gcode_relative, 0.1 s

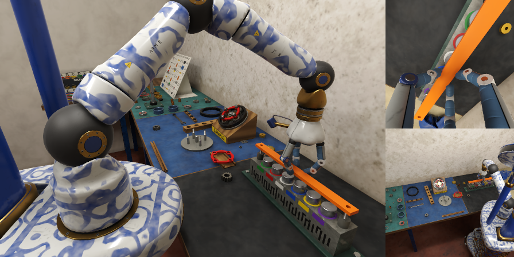R 550 158 137, -2 -3 -100, 94 34 -3, 29, tips 0 -27 146, 17 10 145, -17 10 145. Base. Camera 262 -371 509, 0 91 -41, 100 -2 -4

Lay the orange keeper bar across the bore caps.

G91 G1 X-0.6 Y-0.6 Z-0.3 A0.0 B0.0 C0.0 S13.5
